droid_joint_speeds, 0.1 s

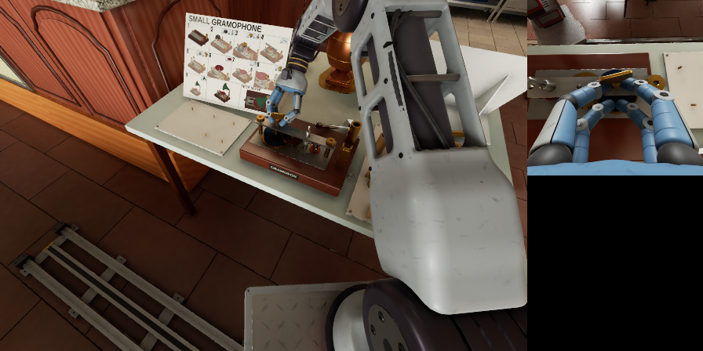R joints -2 56 69 20 90 -64, 873 110 99, -54 32 -78, 50 87 1, 14, tips 19 -14 147, 18 16 147, -18 8 146, -18 -8 146. Torso joints 339. Base. Head -3 53. Camera 310 187 554, 61 -3 -79, -4 -100 0

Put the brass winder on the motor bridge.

[0.00, 0.00, 0.00, 0.00, 0.00, 0.00, 0.81, 0.000, -0.028, 0.000, 0.000, 0.032, 0.000, 0.000, 0.052, 0.000, 0.000, -0.047, 0.000, 0.000, 0.000, 0.000, 0.00, 0.00, 0.00]
